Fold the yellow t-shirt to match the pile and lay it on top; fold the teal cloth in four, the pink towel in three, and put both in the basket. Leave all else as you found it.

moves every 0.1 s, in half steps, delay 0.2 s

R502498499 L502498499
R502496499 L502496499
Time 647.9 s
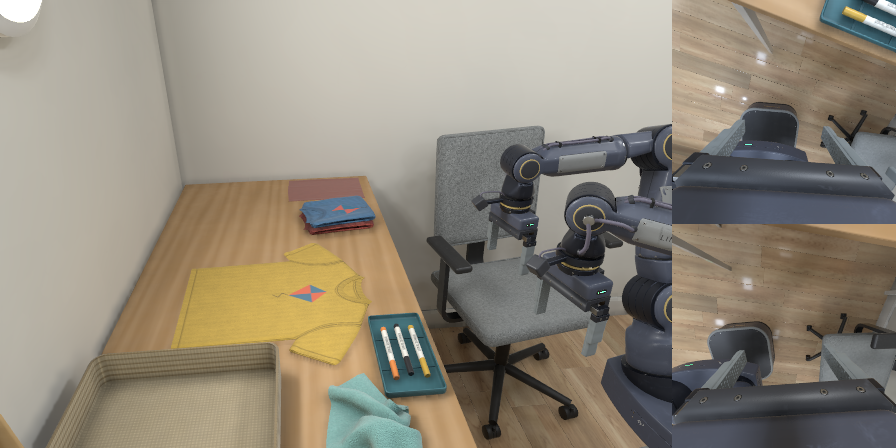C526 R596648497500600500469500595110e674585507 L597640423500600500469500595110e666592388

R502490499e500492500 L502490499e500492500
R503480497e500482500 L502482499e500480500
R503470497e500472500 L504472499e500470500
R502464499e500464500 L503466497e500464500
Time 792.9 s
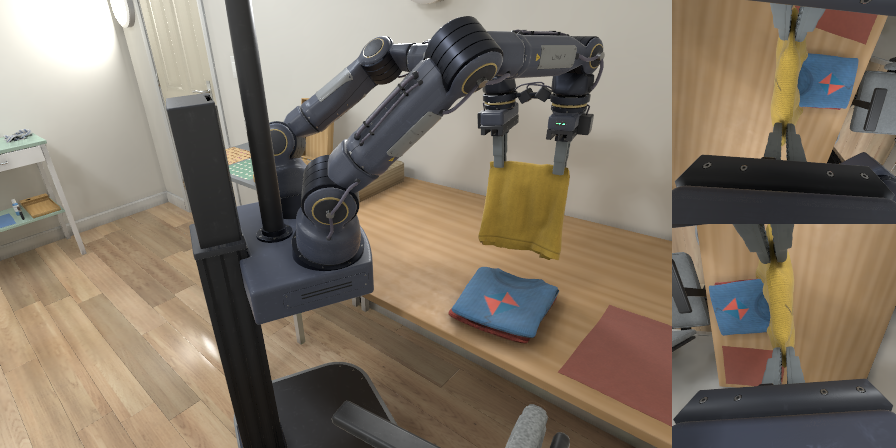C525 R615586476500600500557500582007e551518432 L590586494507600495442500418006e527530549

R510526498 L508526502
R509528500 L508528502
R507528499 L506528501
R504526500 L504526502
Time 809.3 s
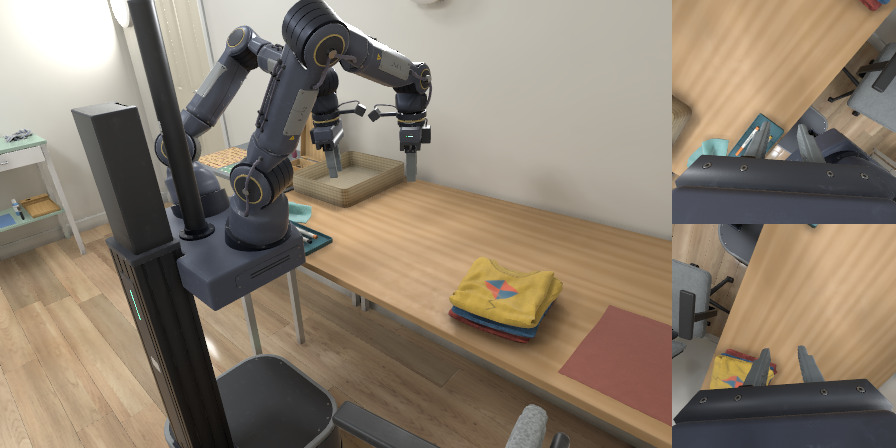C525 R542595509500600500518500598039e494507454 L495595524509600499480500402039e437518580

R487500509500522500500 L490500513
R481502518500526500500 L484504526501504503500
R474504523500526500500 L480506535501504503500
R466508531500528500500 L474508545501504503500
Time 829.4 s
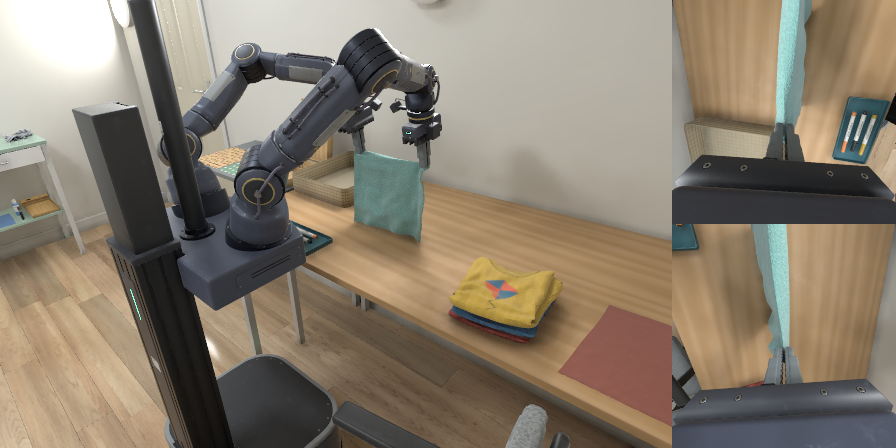C525 R553600538509599511570486571004e515520463 L510600579511599509430514430003e431530602

R468524461494500504500 L458524472
R467526458 L459528470497498505500
R467528458495502502500 L457530469497498505500
R466530460494500504500 L457532469497500505500
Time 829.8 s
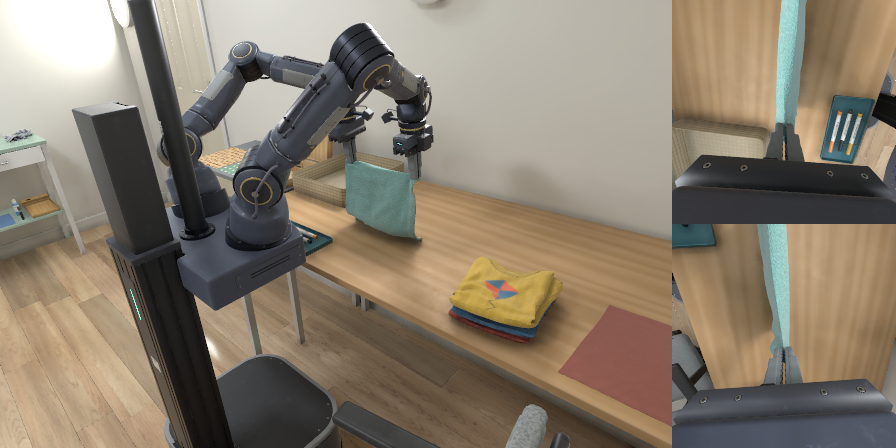C525 R546605531506599508570490571004e513518461 L504605573508599507430510430003e430529602

R468530461494500504500 L460532473497500505500
R469530462495500502500 L462532473497500505500
R469532462493500501500 L462532473497498505500e504510506
R470532464495500502500 L461534475497498505500
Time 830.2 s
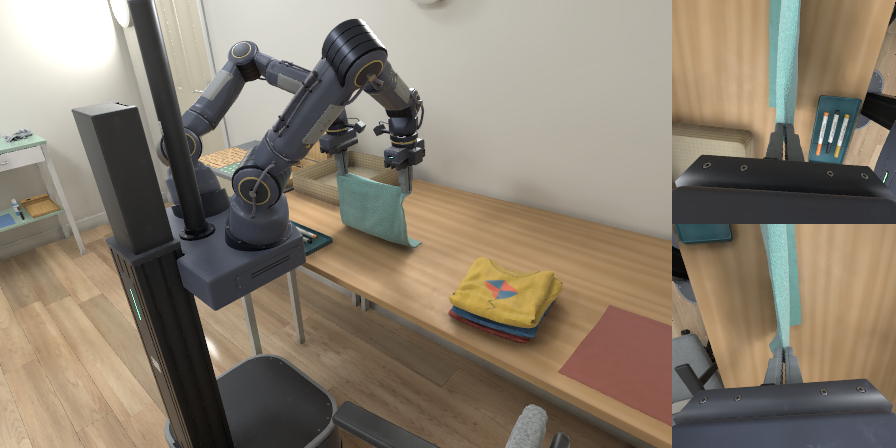C525 R540612524504600505570494571004e510516458 L497612566506600504429507429003e430529602

R471530467495502502500 L464534477497500505500
R473530468495502502500e503506493 L466532478497500505500
R481524474495500502500 L472526485497500505500
R485516480495500502500 L478518490497500505500
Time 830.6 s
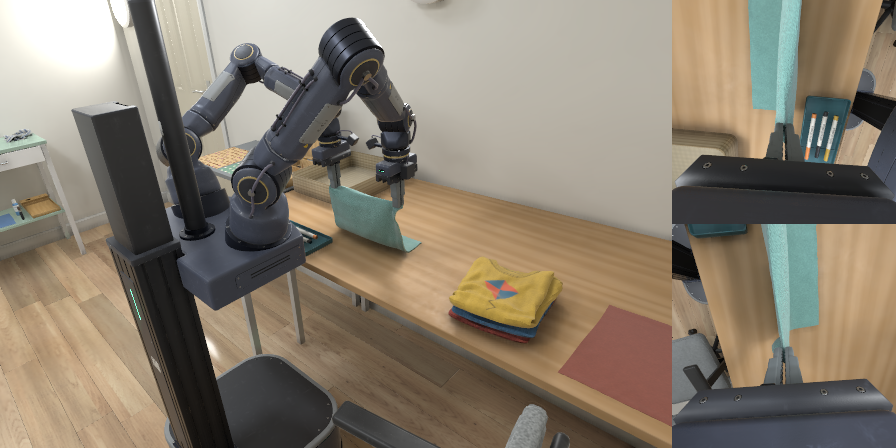C525 R533619518502600503570497571004e508516456 L491619560503600501429503429003e431530603

R492506488 L484510497
R497500492
hold
hold
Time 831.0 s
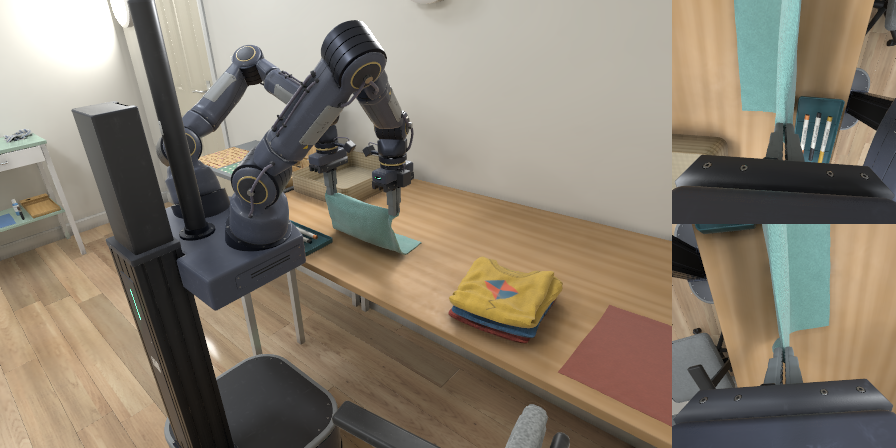C525 R531622516500600501570499571004e509517455 L488622557502600499429501429003e432532603

hold
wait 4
R496506494496498498500 L487506499503498503500
R492514494 L481516493503496503500
R487524494498496499500 L476526489501496503500
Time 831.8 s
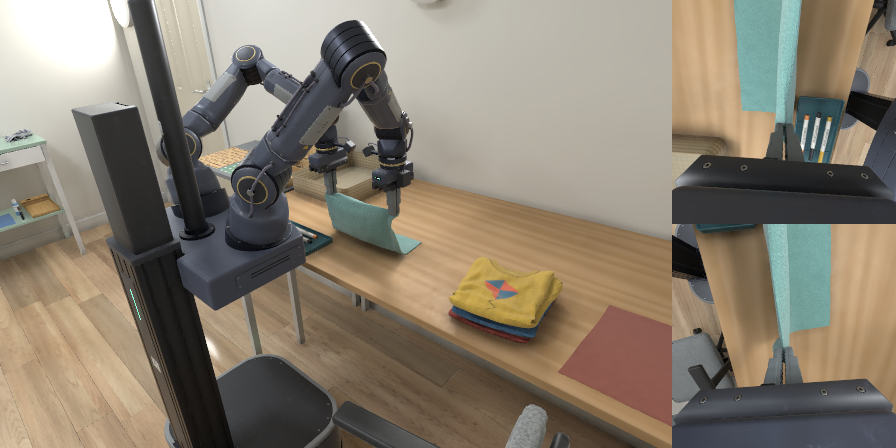C525 R530623515500600501570499572004e510517456 L488623557501600499430501429003e432532603

R484528492 L473530487499496502500
R484528492498496499500 L476532489501496503500
R486526496498496499500 L482528492502496501500
R496520500 L490520498
